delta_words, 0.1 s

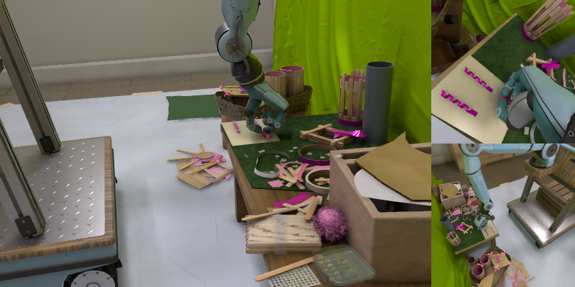R 85 456 1113, -21 98 -5, 95 22 24, 0, tips 18 36 106, 19 55 107, 7 43 66, -10 40 59, -21 40 53. Camera 458, -2 39 92, 100 5 0

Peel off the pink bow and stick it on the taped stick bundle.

R up 7 tipright 2t500504499i500497498m500500498r500501499l500500499
